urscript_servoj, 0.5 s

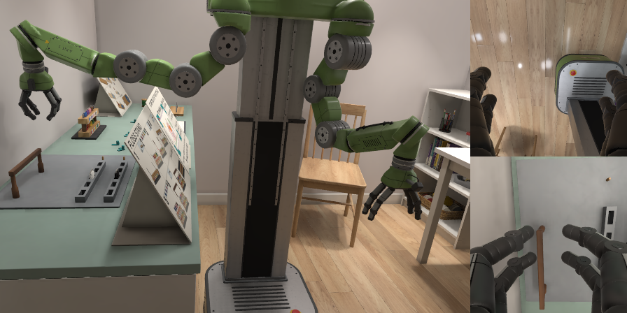R joints 93 48 41 21 116 137 -60, 1 -798 212, -21 -2 -98, -3 100 -2, 31, tips 18 -24 147, 18 24 146, -18 24 147, -18 -23 147. L joints 20 -36 56 93 61 -149 131, 352 294 23, 0 0 -100, 0 -100 0, 126, tips 18 74 147, 18 -74 147, -18 -74 147, -18 74 147. Torso joints 683. Base. Camera 1222 -319 502, -93 14 -33, 12 99 6
servoj([1.6196, 0.8380, 0.7181, 0.3591, 2.0205, 2.3867, -1.0441]) # right
rq_move(192) # right
set_thumb([0.018, -0.024, 0.147]) # right
set_index([0.018, 0.024, 0.146]) # right
set_middle([-0.018, 0.024, 0.147]) # right
set_ring([-0.018, -0.023, 0.147]) # right
servoj([0.3468, -0.6324, 0.9824, 1.6238, 1.0620, -2.5981, 2.2856]) # left
rq_move(0) # left
set_thumb([0.018, 0.074, 0.147]) # left
set_index([0.018, -0.074, 0.147]) # left
set_middle([-0.018, -0.074, 0.147]) # left
set_ring([-0.018, 0.074, 0.147]) # left
set_torso([0.683])
set_base([0.000, 0.000, 0.0000])

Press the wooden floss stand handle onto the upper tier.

servoj([1.6209, 0.8383, 0.7178, 0.3591, 2.0218, 2.3865, -1.0450]) # right
rq_move(191) # right
set_ring([-0.018, -0.024, 0.147]) # right
servoj([0.3477, -0.6344, 0.9821, 1.6269, 1.0620, -2.5975, 2.2844]) # left
set_base([0.023, 0.000, 0.0000])
